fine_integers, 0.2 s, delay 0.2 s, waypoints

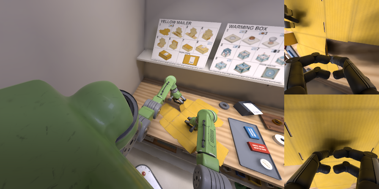R 593 104 18, 21 10 -97, -9 99 8, 0, tips -1 1 146, 18 11 108, -18 11 108, -18 -11 108. L 663 301 61, 26 -45 -85, -3 88 -48, 0, tips 0 -11 141, 18 -11 108, -18 -11 108, -18 11 108. Base. Head 54 46. Camera 75 66 740, 40 56 -72, 81 -58 0
59289,10372,1795,-1228,29223,1319,0,-52,101,14633,1842,1107,10793,-1842,1100,10816,-1842,-1100,10819,66295,30126,6137,-1350,28000,-7040,0,36,-1113,14130,1842,-1130,10808,-1842,-1081,10782,-1842,1148,10834,0,0,0,9462,8084

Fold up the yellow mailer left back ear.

58945,10095,-63,-1253,29452,1197,934,446,-1479,15328,1842,1187,10855,-1842,1077,10777,-1842,-1079,10780,66265,31837,6024,-1381,28083,-7035,0,118,-340,14600,1842,-1179,10854,-1842,-1090,10775,-1842,1110,10915,-5,16,4,9462,8084
